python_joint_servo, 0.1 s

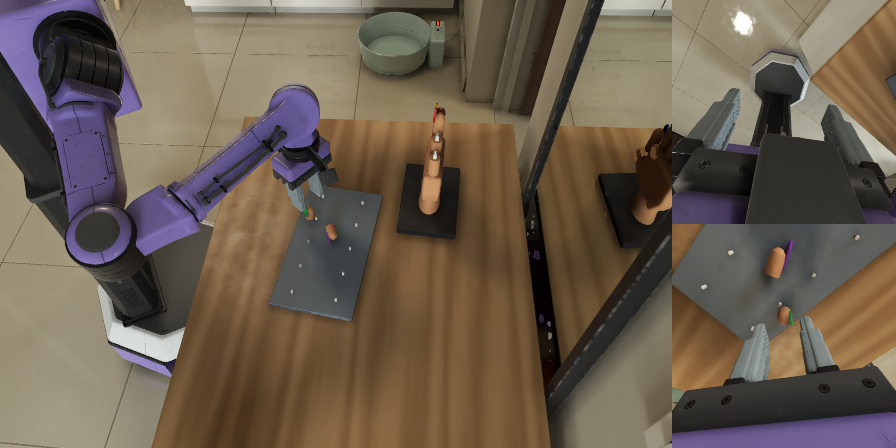R joints 139 111 40 126 35 119 50, 350 -427 913, 0 0 -100, -93 -36 0, 36. L joints 152 14 58 90 1 -104 88, 423 26 1209, 0 0 -100, 0 -100 0, 94. Torso joints 755. Base. Camera 179 -1066 1716, 19 56 -81, 91 -40 -6
right.servo_j([2.420, 1.938, 0.697, 2.206, 0.609, 2.081, 0.873])
right.gripper.move(0.036)
left.servo_j([2.646, 0.252, 1.013, 1.573, 0.022, -1.816, 1.539])
left.gripper.move(0.094)
torso.move(0.755)
base.move(0.000, 0.000, 0.000)

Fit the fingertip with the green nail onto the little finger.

right.servo_j([2.422, 1.941, 0.684, 2.203, 0.608, 2.067, 0.880])
